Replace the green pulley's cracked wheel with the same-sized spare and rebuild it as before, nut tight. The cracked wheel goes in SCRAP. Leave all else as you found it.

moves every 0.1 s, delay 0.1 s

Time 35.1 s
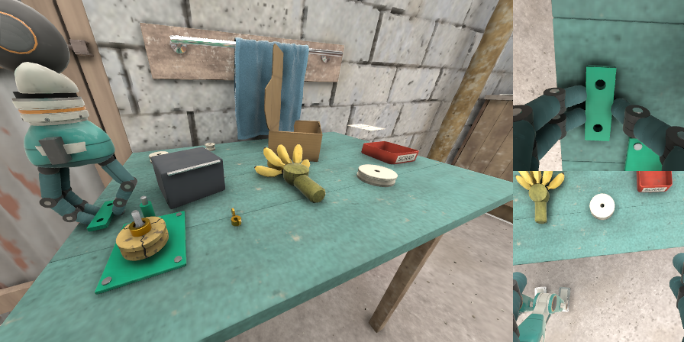C526 R584470294488591540595499531126t500425646i512574647m488574647e640450225 L434547309500600500593500536021t500520645i512482647m488482646e381483257 E485526

Lt500502500i500497500m500497500
Lt500503500i500496500m500496500
Lt500503500
hold
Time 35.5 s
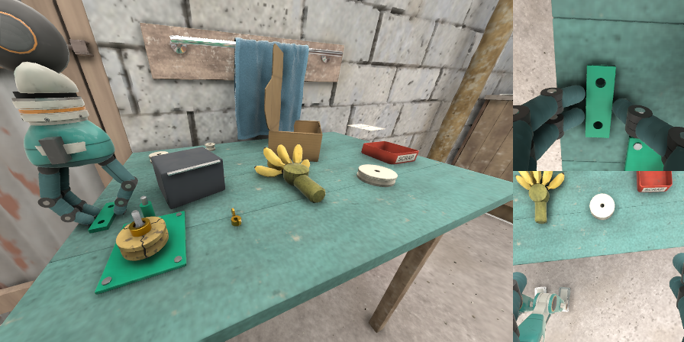C526 R584470294488591540595499531126t500425646i512574647m488574647e640450225 L434547309500600500593500536026t500522645i512479647m488479646e381483257 E485526

Li500498500
L500496500m500499500
L500486500
L502476499i500499500m500499500
L508471495m500499500
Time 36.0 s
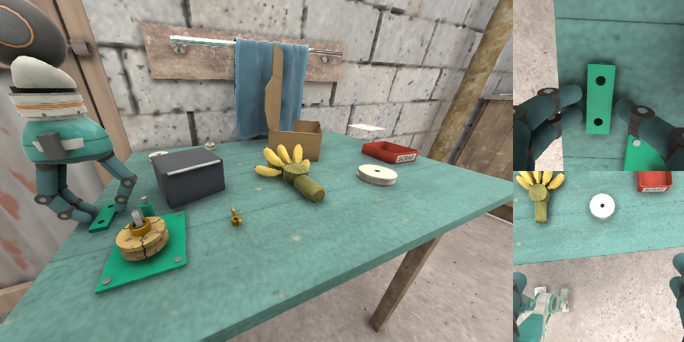C526 R584470294488591540595499531126t500425646i512574647m488574647e640450225 L434543309500600500593500536030t500524646i512477647m488478647e380481258 E485526

L515468491
L523468486
L531472482t500501500
L537484478
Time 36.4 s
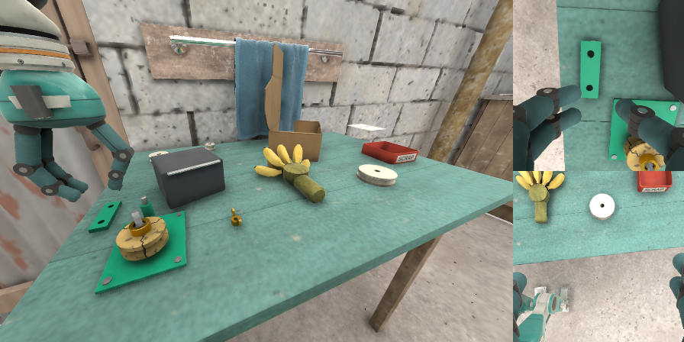C526 R584470294488591540595499531126t500425646i512574647m488574647e640450225 L440531305500600500593500536030t500524646i512477647m488477647e381477260 E485526

L539493476
L539498476
L534502479
L523507487
